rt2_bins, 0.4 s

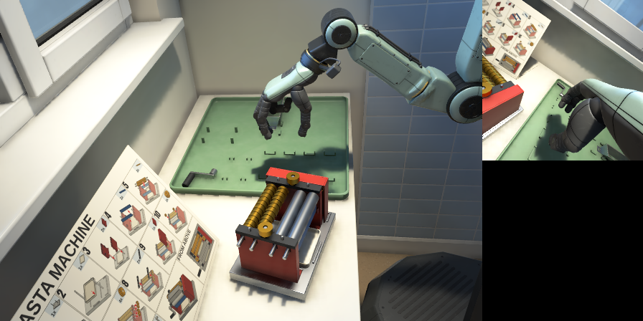R 337 379 156, -7 6 -100, 69 72 -1, 61, tips 20 17 149, 31 97 150, 8 96 150, -13 48 79. Base. Camera -366 913 720, 70 -40 -59, -56 -82 -11

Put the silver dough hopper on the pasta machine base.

0 194 84 115 137 136 126 145 128 130 127 128 126 127 128 126 127 128 128 128 128 128 128
